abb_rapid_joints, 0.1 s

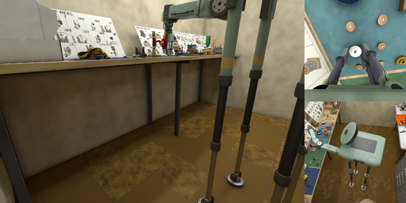R joints -7 96 93 52 84 91 46, 865 -221 808, 0 0 -100, -100 1 0, 34. Torso joints 586. Base. Camera -223 732 802, 78 -55 -30, -58 -81 -2
MoveAbsJ [-7.0,96.0,92.8,52.0,83.6,91.5,45.6], vmax, fine, tool0;
g_MoveTo 33.6;
Set_torso [586.3];
Set_base [0.0,0.0,0.0];

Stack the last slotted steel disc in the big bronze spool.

MoveAbsJ [-6.8,97.3,92.2,52.5,82.9,92.7,43.9], vmax, fine, tool0;
g_MoveTo 30.6;
